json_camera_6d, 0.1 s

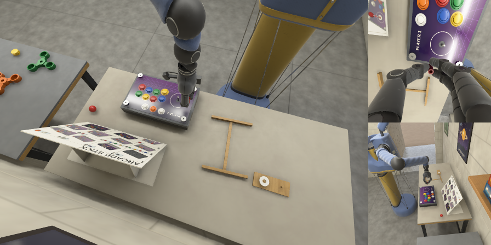R 12 -101 712, 1 39 92, 18 -90 39, 1, tips 0 -12 176, 15 8 177, -15 15 178. Base. Camera 765, -1 -40 -92
{"arm": {"position": [0.012, -0.101, 0.712], "rotation": [-0.983, -0.161, 0.084, 0.181, -0.905, 0.386], "gripper": 0.001, "thumb": [0.000, -0.012, 0.176], "index": [0.015, 0.008, 0.177], "middle": [-0.015, 0.015, 0.178]}, "base": [0.000, 0.000, 0.000]}

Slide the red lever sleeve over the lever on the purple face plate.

{"arm": {"position": [-0.020, -0.127, 0.726], "rotation": [-0.973, -0.207, 0.100, 0.230, -0.898, 0.375], "gripper": 0.000, "thumb": [0.000, -0.009, 0.175], "index": [0.015, 0.009, 0.177], "middle": [-0.015, 0.010, 0.176]}, "base": [0.000, 0.000, 0.000]}
